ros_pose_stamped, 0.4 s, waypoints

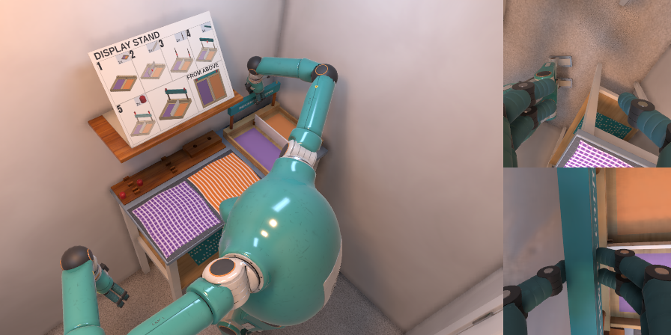R 358 -665 173, 7 -31 -95, -90 39 -20, 19, tips 0 -21 144, 12 15 146, -12 16 146. L 362 343 148, -14 -6 -99, 99 -1 -14, 60, tips 0 39 146, 12 -38 146, -12 -38 146. Base. Camera -100 565 1270, 21 -60 -77, -90 -42 8
right_pose: {position: {x: 0.3579, y: -0.6645, z: 0.1728}, orientation: {x: 0.530, y: -0.833, z: 0.151, w: 0.051}}
right_gripper: {position: 0.0189}
right_thumb: {thumb_x: 0.0000, thumb_y: -0.0207, thumb_z: 0.1438}
right_index: {index_x: 0.0115, index_y: 0.0145, index_z: 0.1459}
right_middle: {middle_x: -0.0115, middle_y: 0.0159, middle_z: 0.1458}
left_pose: {position: {x: 0.3622, y: 0.3428, z: 0.1480}, orientation: {x: -0.708, y: -0.702, z: 0.069, w: 0.029}}
left_gripper: {position: 0.0600}
left_thumb: {thumb_x: 0.0000, thumb_y: 0.0391, thumb_z: 0.1456}
left_index: {index_x: 0.0115, index_y: -0.0380, index_z: 0.1464}
left_middle: {middle_x: -0.0115, middle_y: -0.0380, middle_z: 0.1464}
base: {forward: 0.0000, left: 0.0000, turn_left: 0.000}

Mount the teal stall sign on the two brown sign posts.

right_pose: {position: {x: 0.3575, y: -0.6645, z: 0.1718}, orientation: {x: 0.530, y: -0.833, z: 0.150, w: 0.052}}
right_gripper: {position: 0.0239}
right_thumb: {thumb_x: 0.0000, thumb_y: -0.0241, thumb_z: 0.1445}
right_index: {index_x: 0.0115, index_y: 0.0178, index_z: 0.1461}
right_middle: {middle_x: -0.0115, middle_y: 0.0191, middle_z: 0.1460}
left_pose: {position: {x: 0.3622, y: 0.3425, z: 0.1475}, orientation: {x: -0.708, y: -0.702, z: 0.070, w: 0.029}}
left_gripper: {position: 0.0606}
left_thumb: {thumb_x: 0.0000, thumb_y: 0.0394, thumb_z: 0.1456}
left_index: {index_x: 0.0115, index_y: -0.0384, index_z: 0.1465}
left_middle: {middle_x: -0.0115, middle_y: -0.0384, middle_z: 0.1465}
base: {forward: 0.0000, left: -0.0001, turn_left: 0.000}
